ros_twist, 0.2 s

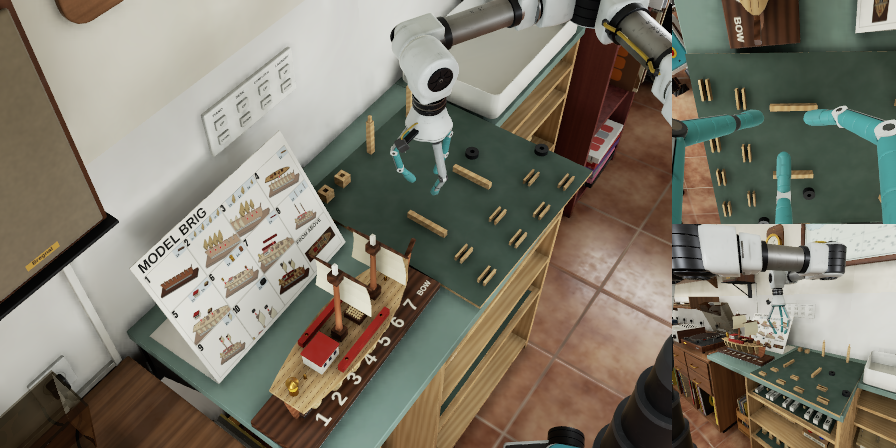R 486 -309 1032, -1 -7 -100, 55 -84 5, 47, tips 0 -30 200, 25 15 199, -26 15 199. Base. Camera 366 709 2112, 19 -62 -76, -97 -23 -6

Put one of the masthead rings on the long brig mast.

twist: {linear: {x: -0.045, y: -0.198, z: -0.112}, angular: {x: 0.05, y: -0.02, z: -0.04}}
gripper: {position: 0.047}
thumb: {thumb_x: 0.000, thumb_y: 0.000, thumb_z: 0.000}
index: {index_x: 0.000, index_y: 0.000, index_z: 0.000}
middle: {middle_x: 0.000, middle_y: 0.000, middle_z: 0.000}
cmd_vel: {linear: {x: 0.000, y: 0.000}, angular: {z: 0.00}}
